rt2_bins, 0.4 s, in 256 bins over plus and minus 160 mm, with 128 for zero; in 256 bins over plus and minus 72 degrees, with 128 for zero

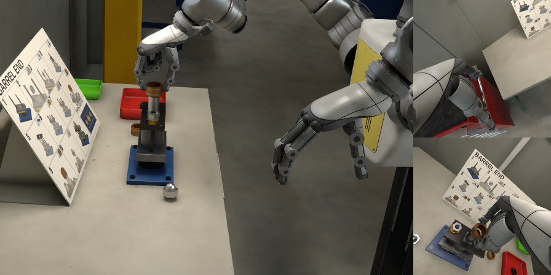R 623 -38 216, 0 0 -100, 100 -8 0, 20, tips 15 26 134, 16 75 135, 7 48 68, -11 47 60. L 417 531 319, 0 0 -100, -100 0 0, 104, tips 9 10 133, 25 -112 135, 7 -113 135, -11 -113 131. Base. Camera 725 1292 750, -16 -88 -44, -99 13 8

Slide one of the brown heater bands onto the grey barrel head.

0 128 128 122 128 128 128 243 128 128 128 128 128 128 128 128 128 128 128 128 128 128 128 128 128 128 0 128 128 128 128 128 128 128 128 128 128 128 128 128 128 128
